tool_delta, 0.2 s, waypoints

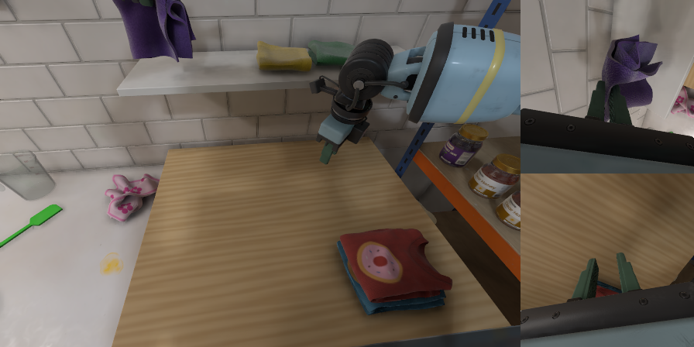R 161 340 411, -3 98 20, 65 -13 75, 28. L -208 58 520, -8 61 79, -9 79 -61, 8. Base. Head -6 45. Camera 1393, 0 70 71, 100 0 0

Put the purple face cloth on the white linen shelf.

R501500501500500499500 L486471548506500495496 B499500500
